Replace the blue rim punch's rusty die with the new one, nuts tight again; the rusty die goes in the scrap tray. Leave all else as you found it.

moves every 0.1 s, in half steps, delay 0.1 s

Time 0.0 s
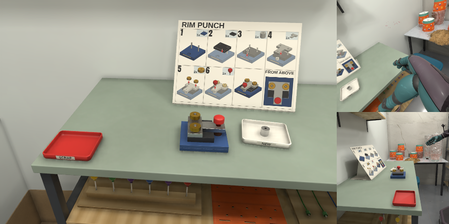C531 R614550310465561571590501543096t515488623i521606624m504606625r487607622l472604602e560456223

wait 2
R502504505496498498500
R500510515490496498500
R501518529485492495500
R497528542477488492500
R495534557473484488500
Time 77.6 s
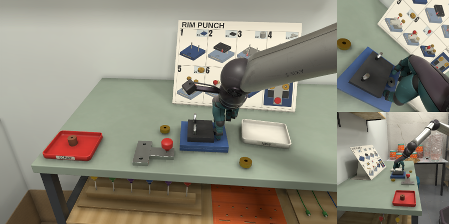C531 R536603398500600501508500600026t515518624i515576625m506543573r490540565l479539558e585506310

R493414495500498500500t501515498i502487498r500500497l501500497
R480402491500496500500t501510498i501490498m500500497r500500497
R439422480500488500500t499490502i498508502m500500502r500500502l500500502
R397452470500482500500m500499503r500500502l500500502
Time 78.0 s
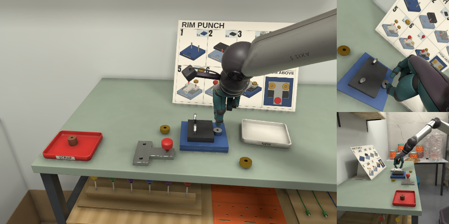C531 R535591397500600501507499600003t516535622i517561623m506543570r490540562l479539556e586500307

R365478460500476500500m500500504
R348492457500474500500r500500502l500500502
R347496455500472500500i500501500
R349500455500472500500
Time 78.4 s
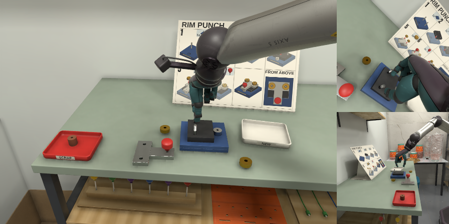C531 R514587392500600500494500600021t515522624i515572625m506543574r490540565l479539559e576501308

R365510460500474500500
R388524466500480500500
R427540477500486500500
R461548485
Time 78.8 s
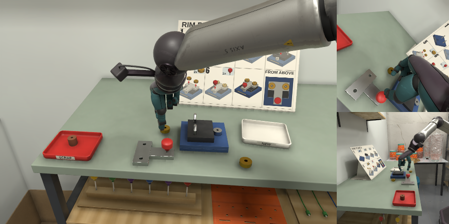C531 R492589386500600500481500598022t515521624i515572625m506543574r490540566l479539559e566505310

R487538494
R497522497
hold
hold
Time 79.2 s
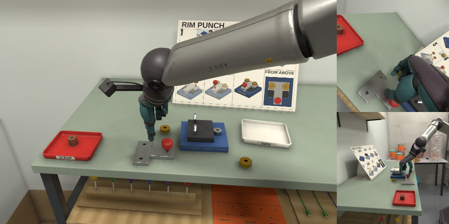C531 R489595385500600500479500598022t515521624i515572625m506543574r490540566l479539559e564508311

hold
hold
Rt500496501i500505501m500501504
Rt500487502i501512502m499505523
Rt500479501i504522501m497528544
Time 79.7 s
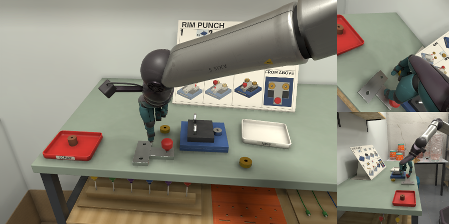C531 R489595385500600500478500598030t515516626i515578627m506543581r490540566l479539559e564508312

Rt500473498i507524499m498548544
Rt500480497i506517498m499556526
Rt500487497i505511497m503537507
Rm503518500
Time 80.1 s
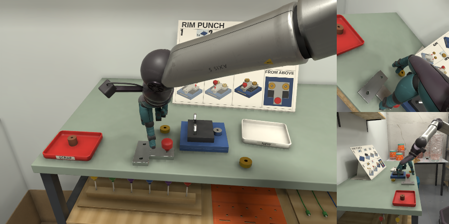C531 R489595385500600500478500598096t515490624i522602625m504600626r490540566l479539559e564508312

hold
R502500496t500508501i501498500m500495500
R502514496t500512501i500492500m500488500
R502534496500498500500t500508501
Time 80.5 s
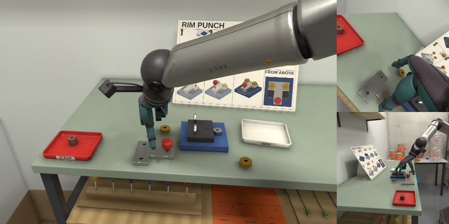C531 R489596385500600500479500598088t515495624i524598627m506599625r490540566l479539559e564508312

R502550496t500505500m500495500
R502556496m500498500
R501554498t500505501i500502500m500498500
R502550496t500501500i501500500m500499500
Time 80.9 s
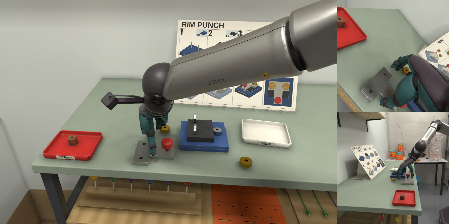C531 R489604385500600500478500597078t515500624i523594626m506593625r490540566l479539559e563512313

R501536498i500499500
hold
hold
Rm500501500
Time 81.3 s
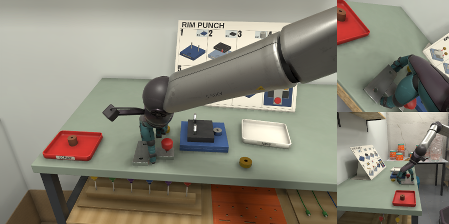C531 R489609385500600500478500597077t515500624i523593626m506592625r490540566l479539559e562515314

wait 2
Rt500505500i500496500m500495501
hold
Rt500505500i500496500
Rt500505500i500496500m500495500
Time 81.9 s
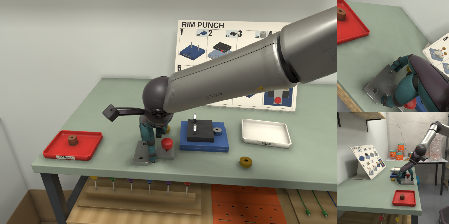C531 R489609385500600501478500597071t515504624i523590626m506591625r490540566l479539559e562515314

Rt500505500i500496500m500495500
Rt500501500i500501500m500495500
Rt500499500m500495500
Rm500495500
Rm500495500
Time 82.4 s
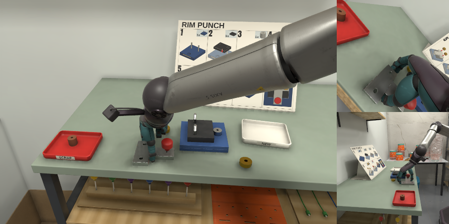C531 R489609385500600501478500597067t515506624i523589626m506586625r490540566l479539559e562515314

Ri500501500m500495500
Rm500495500
Rm500495500
Ri500501500m500499500
Rt500510500i500497500m500496500r500500499
Rt501520499i500491500m500492499r500500497l500500497
Rt501528497i499487500m500487498l501500497
Rm500487497r500500497
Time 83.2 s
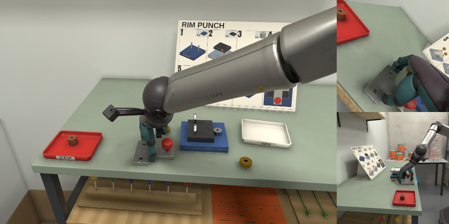C531 R489609385500600500478500597062t515509624i524588626m506583625r490540564l479539558e562515314

Rt501527496i499487499m500485497r500500497l501501498
Rl500500498
Rr500500497l500500498
Rr500500497l500500498
hold
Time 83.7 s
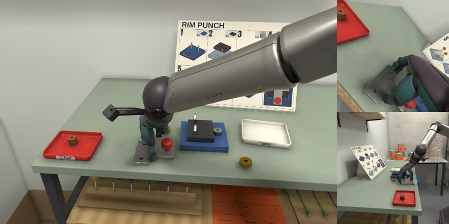C531 R489609385500600500478500598060t516509625i523587625m506582625r490540560l479540554e562515314

Rr500501498l500501498
R502494496
R502476496
R502460496r499501499l500501499
R501444498
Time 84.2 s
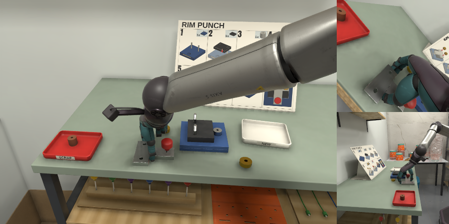C531 R489608385500600500478500597060t515509625i523587625m507582625r490541558l479541552e562514313

R502446496
R501458498m499485497r500501499
hold
R501486498
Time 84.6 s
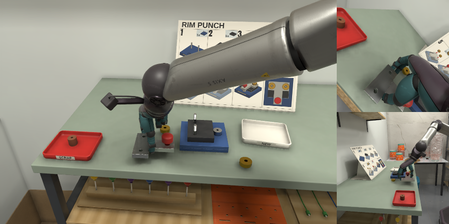C531 R489601385500600500478500597060t515509625i523587625m506582625r490542557l478542551e564510312

hold
hold
R502468496
R503440499
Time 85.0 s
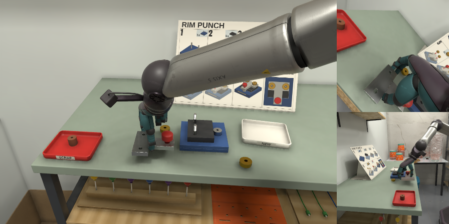C531 R489600385500600500478500597060t515509625i523587625m506582625r490542556l478542551e564510312

R510414502
R523408508
R559428524
R593456541498502499500
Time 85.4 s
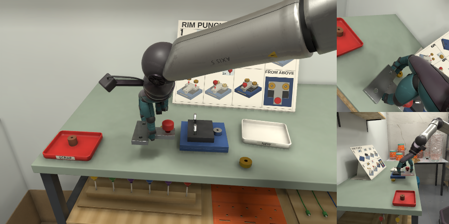C531 R491589386500600500478500597060t515509625i523587625m506582625r490542556l478542551e568504310

R624480557499502497500
R635492561499504497500
R633494561
R622498556
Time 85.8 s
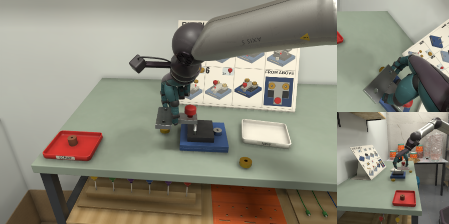C531 R509586395501600500479501598060t515509625i523587625m506582625r490542556l478542551e580505310

R593512541501502498500
R562526527
R530526511
hold
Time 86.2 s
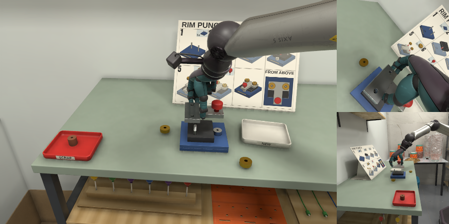C531 R524588402502600500480501598060t515509625i523587625m506582625r490542556l478542551e586509311

hold
R503496497
hold
hold
R503498497
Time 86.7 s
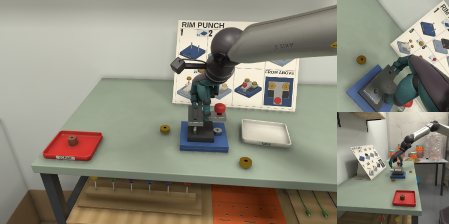C531 R525590402502600500480500598060t515509625i523587625m506582625r490542556l478542551e586509311

R503500497500502500500
R503506497
R503508497
R502510496
R502510496e492504503
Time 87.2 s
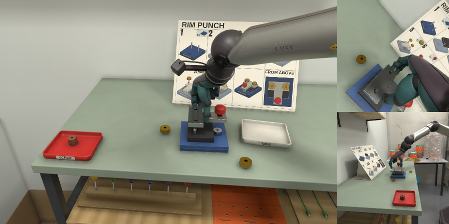C531 R525592402502600500481500598060t515509625i523587625m506582625r490542556l478542551e586510311

R502506496
hold
hold
hold
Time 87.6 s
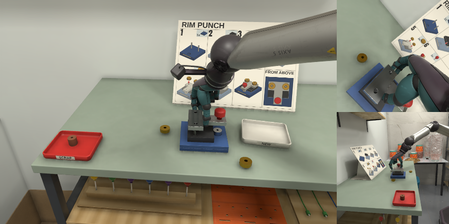C531 R525593402502600500481500598060t515509625i523587625m506582625r490542556l478542551e585510311

R501500498
R501504498
R501512498t500527496i500488500r500501499
R501514498
R503510499
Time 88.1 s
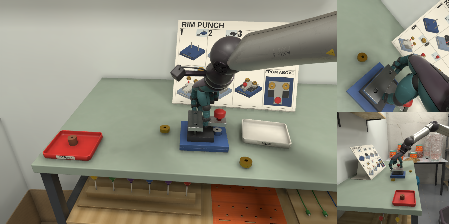C531 R525595402502600500481500598060t515509625i523587625m506582625r490543556l478542551e585511312

hold
R504498495
R503496493
R502498495
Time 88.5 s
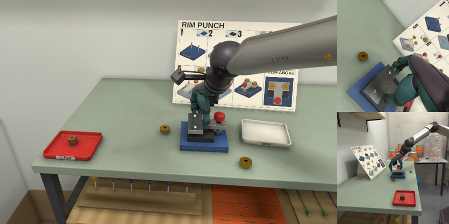C531 R525597402502600500481500598060t515509625i524587625m506582625r490543556l478542551e585511312

R499500497
R499506497
R501508498
R501508498
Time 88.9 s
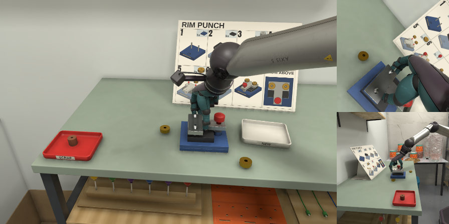C531 R525598402502600500481500598060t515509625i524587625m506582625r490543556l478542551e585512312

R501504498
hold
hold
hold
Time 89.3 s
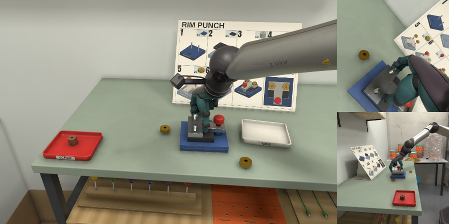C531 R525599402502600500481500598061t515509625i524587626m506582625r490543556l478542551e584512313

R502500496t500514499i500494500m500492499
Rt501500500i500500501m500499500
Rt500498500i500502500m500502500
Rt500496500i500504500m500504500
Rt500491500i500509500m500511500r500499502l500499502
Ri500508500r500497503l500499504
Rt500495500i500502500m500506500r500498506l500499503
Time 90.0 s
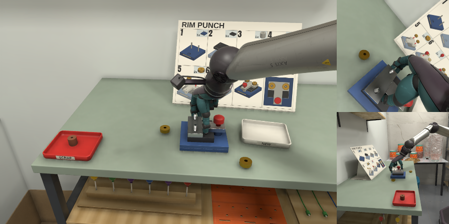C531 R525599402502600500481501598076t515502625i524595626m506590626r490542557l478541552e584513313

Rt500499500i500497500r500499504l501499505
Rt500501500
Rr500500502l501499504
Rr500500502l500500502
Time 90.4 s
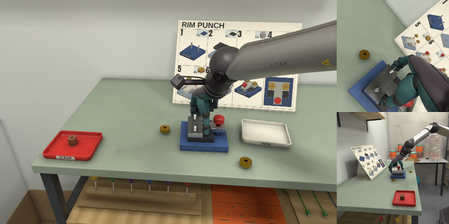C531 R525599402502600500481501598079t515500625i524594626m506594626r490541562l479539558e584513313

Rr500500502
R501484498r500500502l500500501
R501458498r500500502
R496430500500502500500r500500502
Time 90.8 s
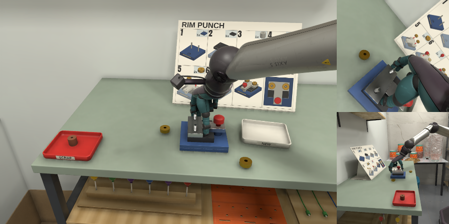C531 R525598402502600500481501598078t515500625i524593626m506594626r490540565l478539560e585512312

R485412500500504500500
R457420507500514500500
R417444516501526503500
R385478524501536503500
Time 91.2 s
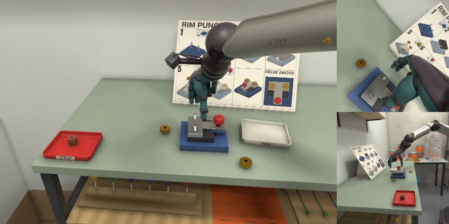C531 R519585403502600500487500599078t515500625i524593626m506594626r490540566l478539560e580508311

R371502526501540503500
R392528522501534503500
R430552511501522503500
R468568503502512501500
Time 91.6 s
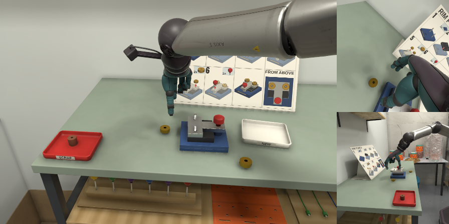C531 R501588408500600499506501600078t515500625i524593626m506594626r490540566l479539560e559517314

R492570499
R498554499
R501532498
hold
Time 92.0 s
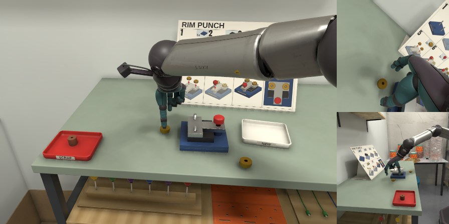C531 R499598408500600500508500600078t515500625i524593626m506594626r490540566l479539560e556523315

hold
hold
R501520498t500504500i500496500m500494500
R499540497t500511500i500490500m500488500
R499556497m500488500
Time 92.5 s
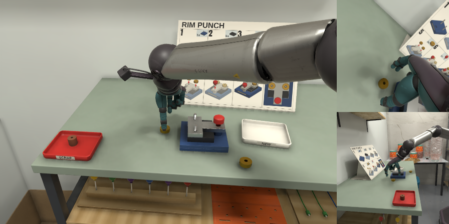C531 R500600408500600500508500600073t515502625i524591626m506590626r490540566l479539560e556524315

R499554497t500510500i500491500m500490500
R499538497t500502500i500497500
Rt500502500i500497500
Rt500503500i500496500
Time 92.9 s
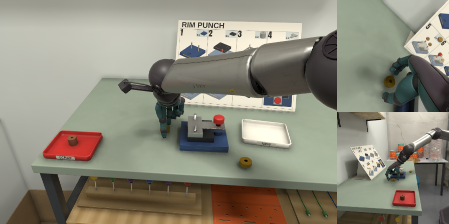C531 R499608408500600500508500600053t515512625i524582626m506578626r490540566l479539560e555528316

hold
Rt500501499i500499499m500499499
Rt501511499i499494499m500494499r500500498l500500498
Rt501519496i499489498m500488497r500500497l501500497
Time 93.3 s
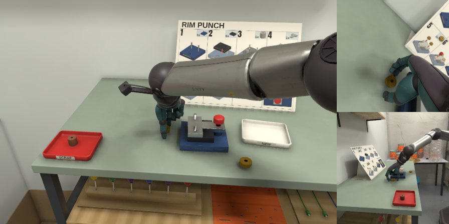C531 R499609408500600500508500600047t515516624i524578625m506576625r490540566l478539559e555529316

Rt501520497m500488498
R503498499t501514497i500491499m500490498r500500497l501501497
Rt500506499m500493499r500500497
Rt500504499m500494499l500500498
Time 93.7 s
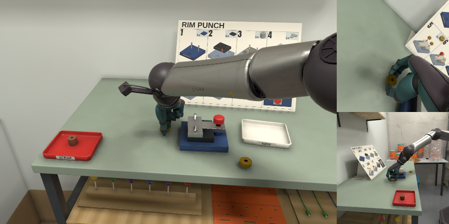C531 R499609408500600500508500600023t516529623i523568624m506567624r490540562l479540556e555529316

Rt500506499i500496500m500493499r500500497l500500498
Rt500508498l500500498
Rt500509498r500501497l500501498
Rt500510498i499496499m499493499l500501498
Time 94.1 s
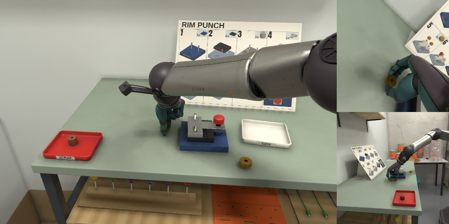C531 R499609408500600500508500600023t516528623i524567625m507566625r490541558l479540553e555529316

hold
Ri499495499r499501499l500501498
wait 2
Rt501511497m500493497r500501499
hold
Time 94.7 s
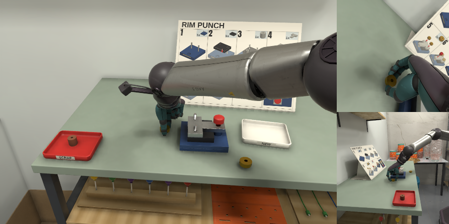C531 R499609408500600500508500600023t516528623i523567625m506565625r490542557l478542551e555529316

hold
hold
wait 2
R502484496
R502468496
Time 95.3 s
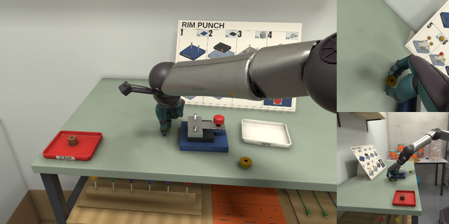C531 R499609408500600500508500600022t516528623i523567625m506565625r490543556l478542551e555528316

R501454498t500512497m500493498
R501452498
R502466496t500514496i499494499m500492497
Rm500491497
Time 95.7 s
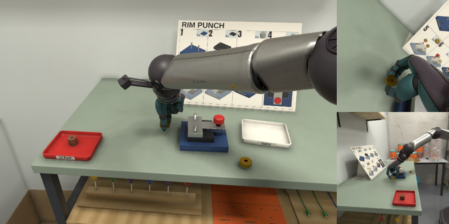C531 R499603408500600500508500600022t516528623i523567625m506565625r490543556l478542551e556525316

R502490496
hold
hold
hold
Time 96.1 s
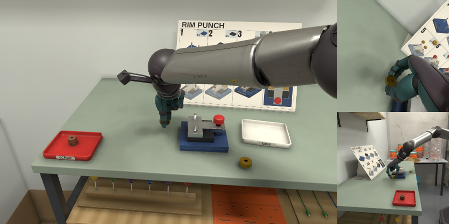C531 R499601408500600500508500600022t516529623i523567625m506565625r490543556l478542551e556524315

R501470498
R505444498
R523426497
R546428494e539446491
